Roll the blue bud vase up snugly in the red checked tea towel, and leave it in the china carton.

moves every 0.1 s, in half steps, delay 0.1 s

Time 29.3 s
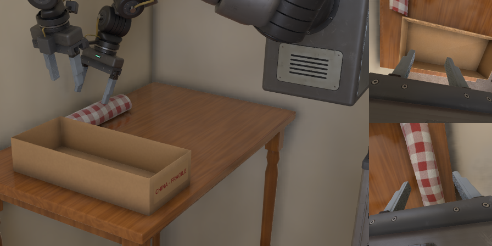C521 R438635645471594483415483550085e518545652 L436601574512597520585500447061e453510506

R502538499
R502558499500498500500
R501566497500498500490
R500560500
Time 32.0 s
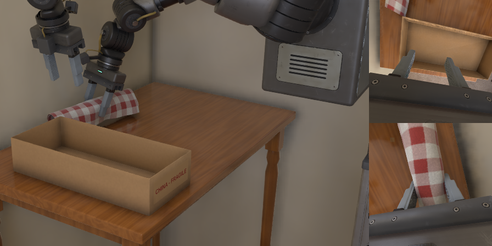C521 R440643641470594484423486562049e519550653 L436601574512597520585500447061e453510506

R527432418482560494500
R526442407482562492500
R525448399480564493500
R526450396481566495500
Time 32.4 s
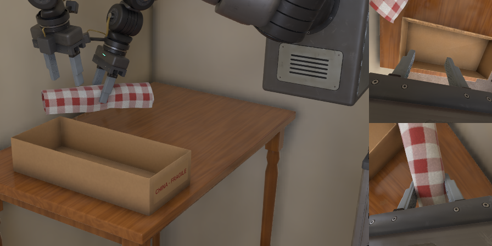C521 R446629626467594486452496588049e521542659 L436601574512597520585500447061e453510506

R526454396479566496500
R526462396481562495500
R525478392481556495500
R522492387483552496500
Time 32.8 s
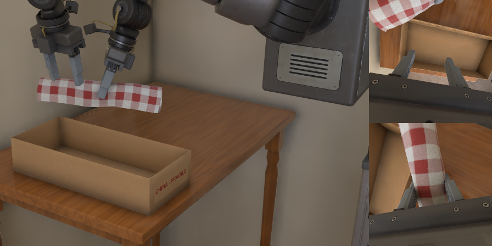C521 R451620606464593488495510599049e519542654 L436601574512597520585500447061e453510506

R522504387484548498500
R522506385484546498500
R522510391487542499500
R519508399487538499500
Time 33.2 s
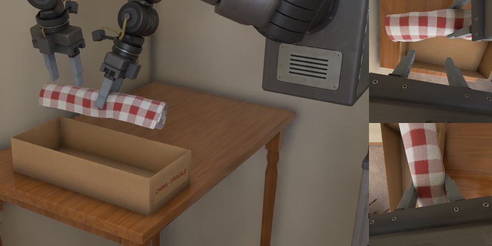C521 R455619583463592490528521594049e513545640 L436601574512597520585500447061e453510506

R515506422489530500500e486504434
R511504448491520499500e491490452
R505500476496510500500e495484478
hold
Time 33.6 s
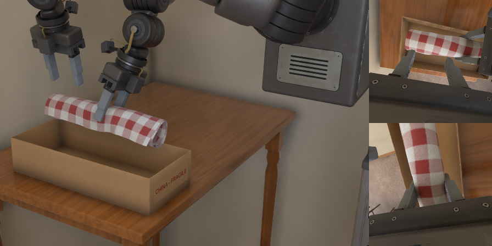C521 R458621567461592492547528584049e510547626 L436601574512597520585500447061e453510506

hold
hold
hold
hold
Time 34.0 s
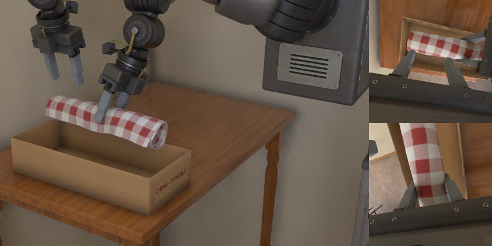C521 R458621566461592491548528583049e510546626 L436601574512597520585500447061e453510506

R502512499
R501528502
R502552504
R502570506
R503584503
